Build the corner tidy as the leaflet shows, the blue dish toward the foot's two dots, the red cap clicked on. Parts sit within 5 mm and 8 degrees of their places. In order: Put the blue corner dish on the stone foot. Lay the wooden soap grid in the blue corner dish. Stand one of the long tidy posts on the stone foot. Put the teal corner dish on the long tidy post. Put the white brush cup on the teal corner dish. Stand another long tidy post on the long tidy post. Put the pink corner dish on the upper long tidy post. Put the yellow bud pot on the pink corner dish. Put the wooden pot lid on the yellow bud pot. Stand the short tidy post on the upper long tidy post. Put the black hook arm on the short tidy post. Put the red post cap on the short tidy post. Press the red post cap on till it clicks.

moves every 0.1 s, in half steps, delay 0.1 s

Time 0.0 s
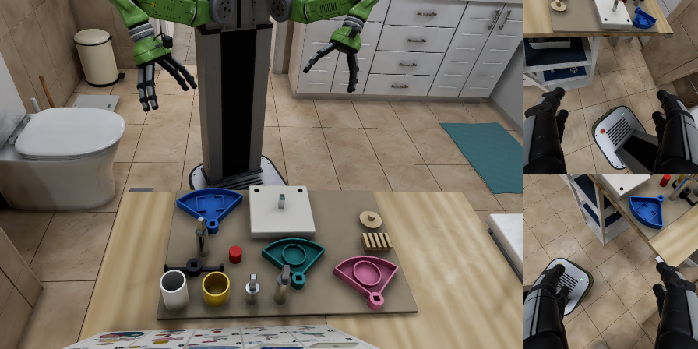C543 R447624463539587470447495415126t518426647i518574647m482574647r482426647e469590540 L560624501465577446406475524126t518574647i518426647m482426647r482574647e528600583

hold
B503499497
B512496490
B523492480
B534488471
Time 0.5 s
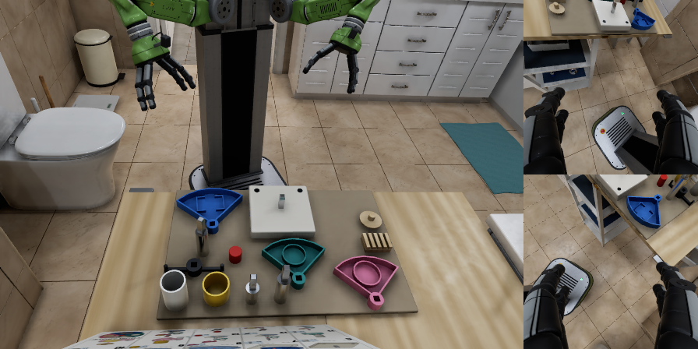C543 R445623462539587468444494417126t518426647i518574647m482574647r482426647e469590536 L558623495464577447407475527126t518574647i518426647m482426647r482574647e529600577

B543485462
B551482456
B555480452
B557479450
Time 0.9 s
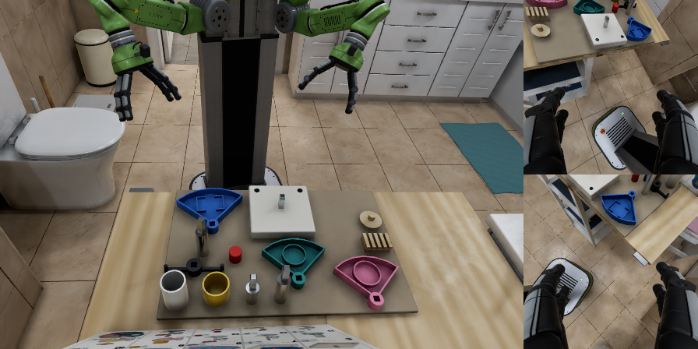C543 R432624442533587464433495426126t518426647i518574647m482574647r482426647e467590517 L549624459457577453412475540126t518574647i518426647m482426647r482574647e532600550

B556479450
B553480452
B548482457
B541486464
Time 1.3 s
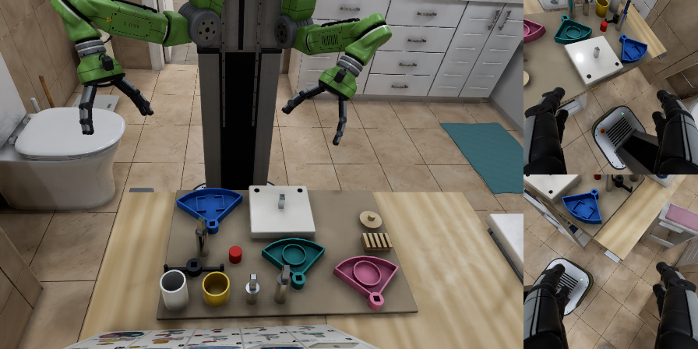C543 R417624428528587460424495436126t518426647i518574647m482574647r482426647e462590497 L535624429451577460418475552126t518574647i518426647m482426647r482574647e530600521

B533489472
B522493481
B510497491
hold
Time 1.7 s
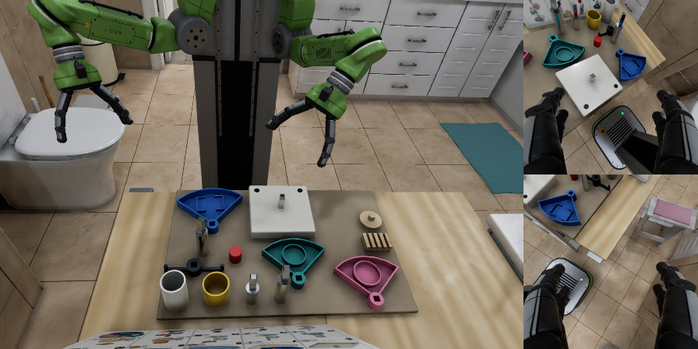C543 R411625423527587458421495439126t518426647i518574647m482574647r482426647e459590488 L529624418449577462421475556126t518574647i518426647m482426647r482574647e529600508

hold
hold
hold
hold
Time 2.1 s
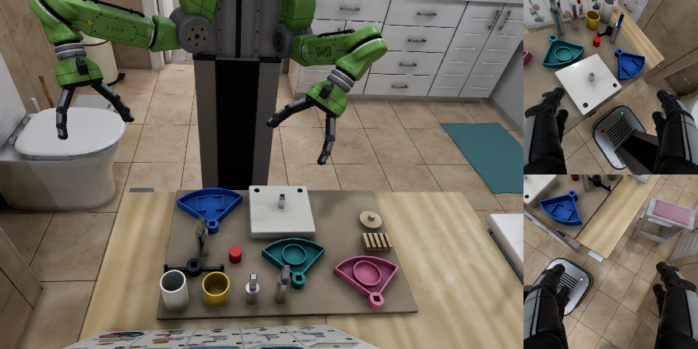C543 R411624425526587458421495440126t518426647i518574647m482574647r482426647e459590488 L530623420449577462421475556126t518574647i518426647m482426647r482574647e529600508

hold
hold
hold
hold
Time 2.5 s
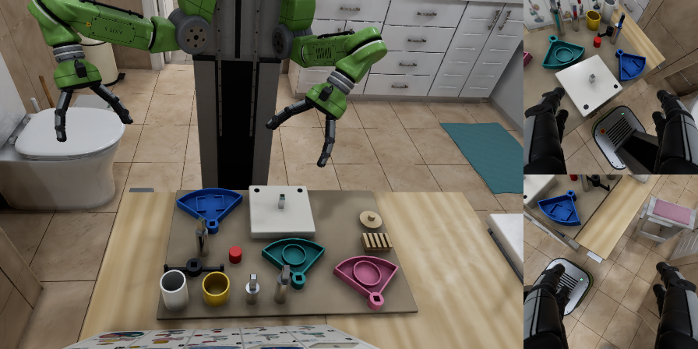C543 R411624424526587458421495440126t518426647i518574647m482574647r482426647e459590488 L530624419449577462421475556126t518574647i518426647m482426647r482574647e529600508

R486496488501498503500 L492500494499506494500t500495500i500505500m500505500r500495500
R468494468499496504500 L478504482498512489500t500490500i500510500m500510500r500490500
R449490448499494509500 L466508472497516486500t500488500i500512500m500512500r500488500
R438488435499492512500 L459510464498520482500t500490500i500511500m500511500r500489500
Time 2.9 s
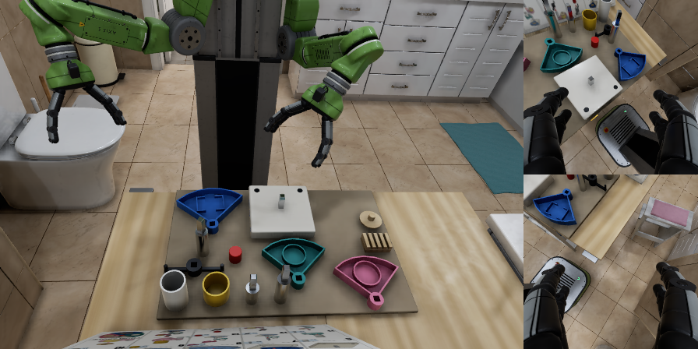C543 R403623416524588459423491437126t518426647i518574647m482574647r482426647e451591484 L525625415452581466425482563110t518563647i518437647m482437647r482563647e534601507

R433484425499492512500 L452510460498526479500t500493500i500511500m500511500r500489500
R434482420499492512500 L452512460498528479500t500495500i500511500m500511500r500489500
R439478416500490514500 L452514460498528479500t500495500i500511500m500511500r500489500
R444476415499490516500 L452514460498528479500t500494500i500511500m500511500r500489500
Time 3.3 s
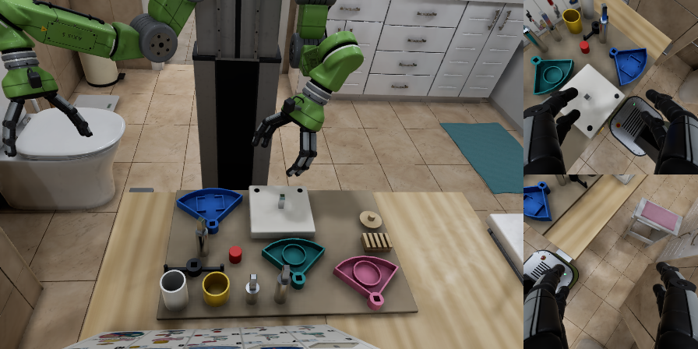C543 R389619399519590461429485431126t518426647i518574647m482574647r482426647e434590472 L514628406460588474438495578090t518556647i518449647m482449647r482551647e541604495

R455474411498492513500e441492435 L454512461499528480500t500493500i500511500m500511500r500489500
R464474407498492513500e444492430 L454514461501530481500t500492500i500511500m500511500r500489500e500508458
R479472403500492514500 L454516461500530483500t500491500i500512500m500512500r500488500e490498430
R498468401500490514500 L454516461502530482500t500491500i500512500m500512500r500488500e482496427
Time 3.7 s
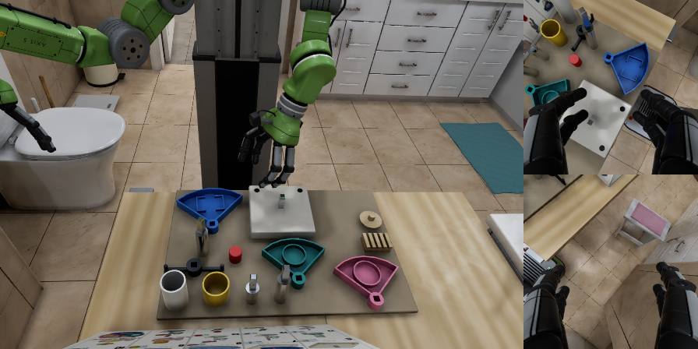C543 R383614378513592463436479426126t518426647i518574647m482574647r482426647e422588456 L504632398468593482456502590067t518546647i518462647m482462647r482538647e540604480

R526470406498490513500 L456518462502530482500t500491500i500512500m500512500r500488500e477496428
R547468414498490513500 L456520462503532485500t500491500i500505500m500505500r500495500
R572474431500492514500 L456524465503532485500t500489500i500505500m500505500r500495500
R588476446500492514500 L458524466503530485500t500488500
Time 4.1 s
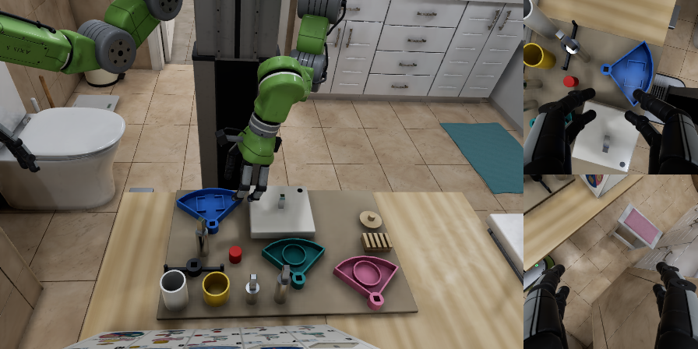C543 R391609362508593464443474422126t518426647i518574647m482574647r482426647e422584444 L495637390476597491476503597049t518536647i518470647m482470647r482530647e534602465

R600484464499490512500 L463528469504530488500t500493499i500514497m500514497r500486497
R605490478499488512500 L466532472505530489500t500498500i500502500m500502500r500498500
R608494492501490513500 L475530480504524491500t500495499i500505499m500505499r500495499
R607498501502490511500 L487524491502516494500t500498500i500495501m500495501r500505501
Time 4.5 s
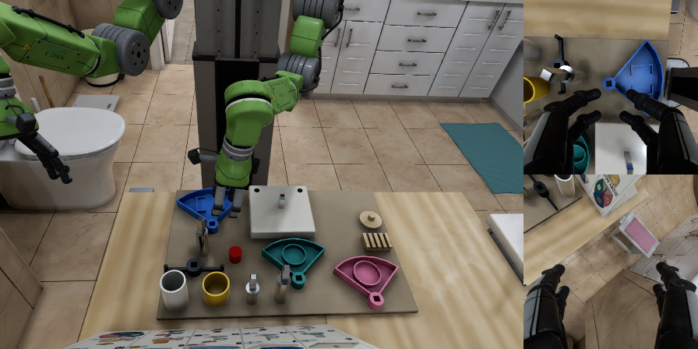C543 R413607356502593464451470418126t518426647i518574647m482574647r482426647e432585443 L488644384484599499497501600036t518529647i518477646m482477646r482523646e528599454

R598504509502490508500 L494518498499510497500
R585504515502492508500 L500512500499508497500
R562506516501494506500
R538504512501496503500
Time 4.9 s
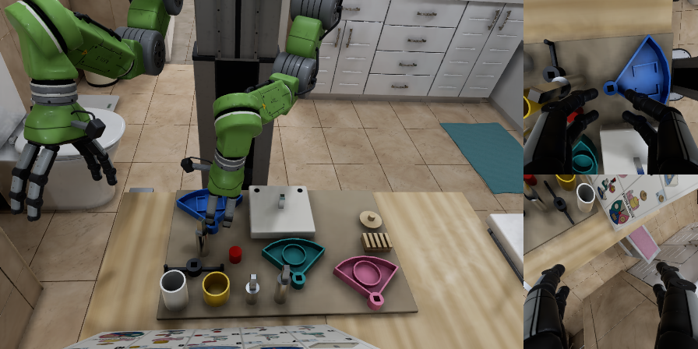C543 R431608358497594465459467415126t518426647i518574647m482574647r482426647e439586447 L487647384486599500504500600037t518527646i518474647m482474647r482526647e526598453

R517502507
hold
hold
hold
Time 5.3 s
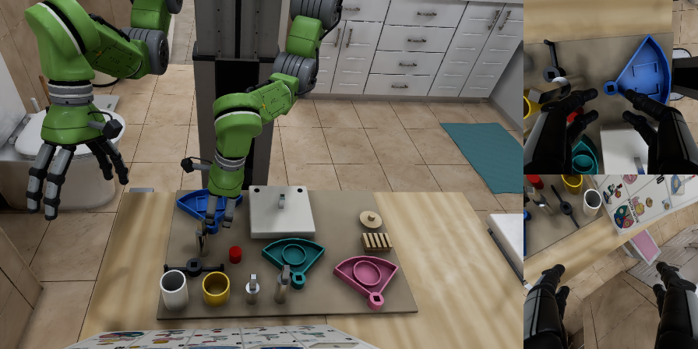C543 R433608358497594466459468415126t518426647i518574647m482574647r482426647e440587447 L487647383486599500503500600037t518527646i518474647m482474647r482526647e527598453

hold
R504496505 L502498504
hold
L502498504
hold
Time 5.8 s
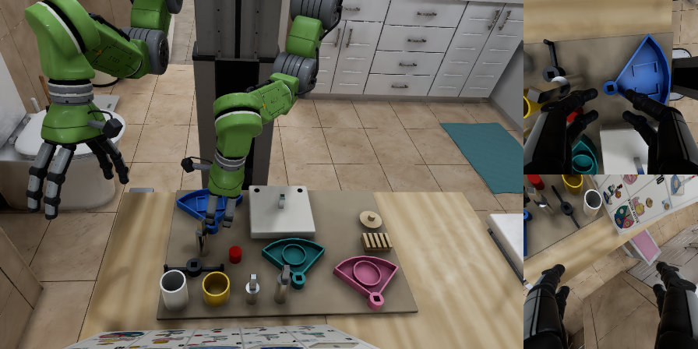C543 R433608359498594466459468415126t518426647i518574647m482574647r482426647e440587448 L487647384486599500503500600037t518527646i518474647m482474647r482526647e527599453

hold
hold
L503518499
L503538499502498501500
L502546501
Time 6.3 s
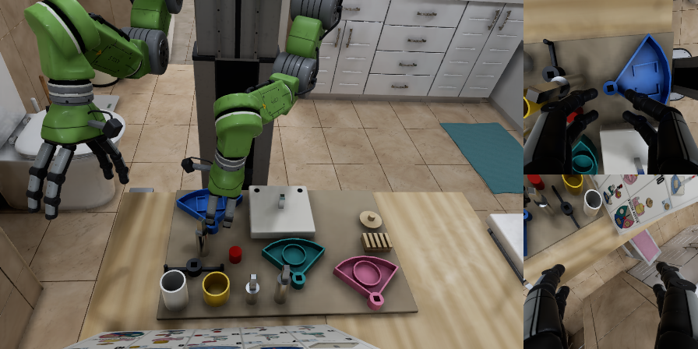C543 R433608359498594466459468415126t518426647i518574647m482574647r482426647e440587448 L487651384486599501503499600037t518527646i518474647m482474647r482526647e527599453

L502544501
L501536503
L501522503
L501508503
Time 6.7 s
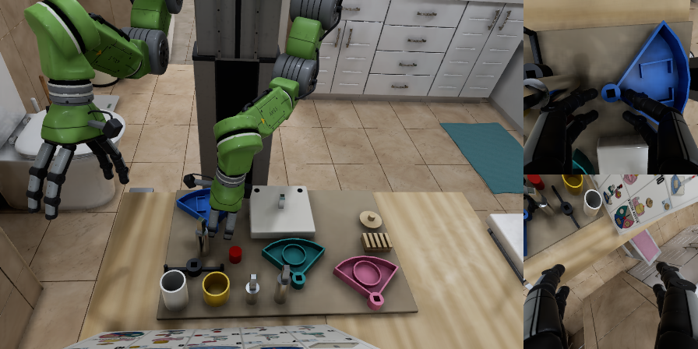C543 R433608359498594466459468415126t518426647i518574647m482574647r482426647e440587448 L487658384486599501503499600037t518527646i518474647m482474647r482526647e527600454

hold
hold
Lt500495500i500505500m500505500r500495500
Lt500489500i500511500m500511500r500489500
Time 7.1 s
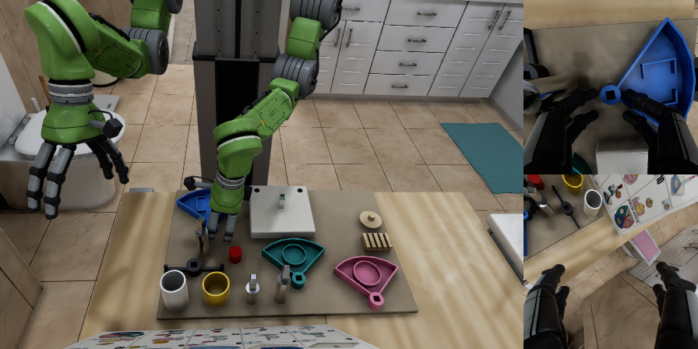C543 R433608359498594466459468415126t518426647i518574647m482574647r482426647e440587448 L487659384486599501503499600036t518526646i518474647m482474647r482526647e527600454

Lt500488500i500512500m500512500r500488500
Lt500494498i500509497m500509497r500491497
Lt500488494i500520491m500518492r500482492
L502500501t500479489i500532483m500527485r500473485
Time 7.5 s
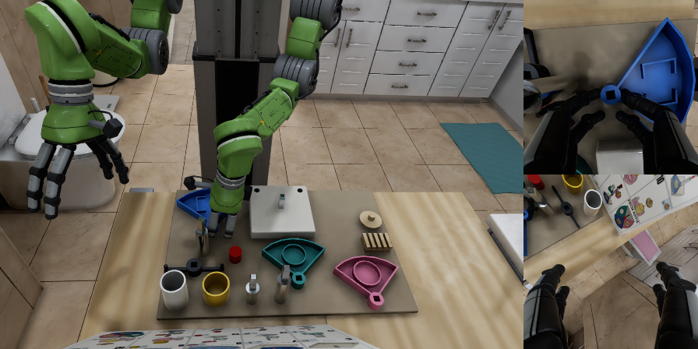C543 R433608359498594466459468415126t518426647i518574647m482574647r482426647e440587448 L487659384486599501503499600023t518520646i518480646m482488644r482512644e527600454

L502490501t500477489i500533483m500525486r500475486
L502474501t500475489i500534483m500520490r500480490
L501454503m500519490r500481490
L501434503
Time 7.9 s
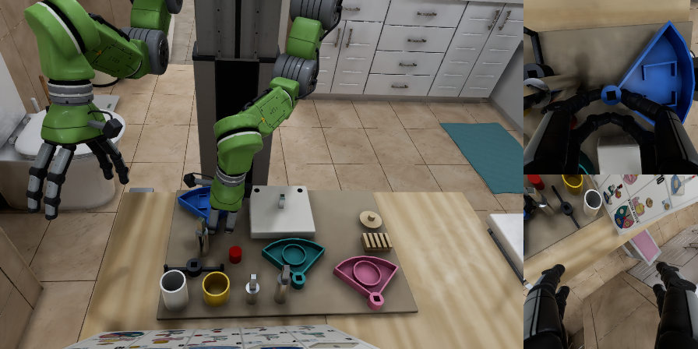C543 R433608359498594466459468415126t518426647i518574647m482574647r482426647e440587448 L487654383486599501503500600021t518518646i518481646m482495641r482505641e527599454

L514426507500502500500m500519489r500481489
L540428516500504500500
L566442524502506501500
L584462529503508499500
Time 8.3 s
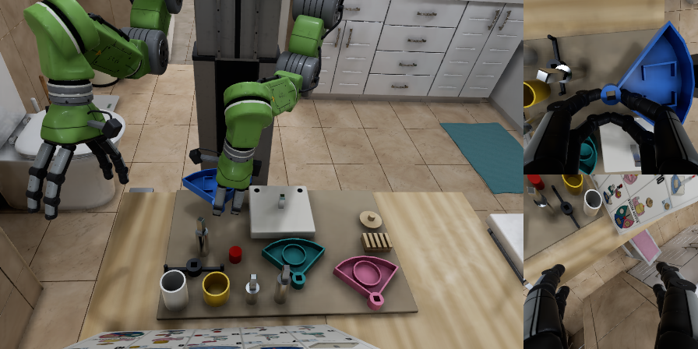C543 R433608359498594466459468415126t518426647i518574647m482574647r482426647e440587448 L495639386485599500505501600021t518518646i518481646m482495641r482505641e530599456

L595478531501508498500
L598488534501508498500
L595496534503506499500
L588504531503506499500
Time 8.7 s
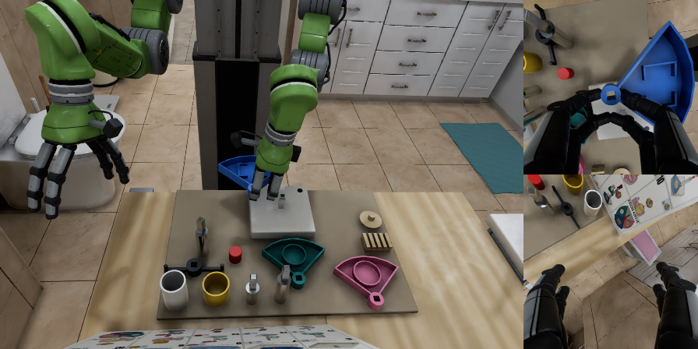C543 R433608359498594466459468415126t518426647i518574647m482574647r482426647e440587448 L517636394485599501511501599021t518518646i518481646m482495641r482505641e537600464

L571508524501506498500
L550512520
L531514512501502498500
L514514507
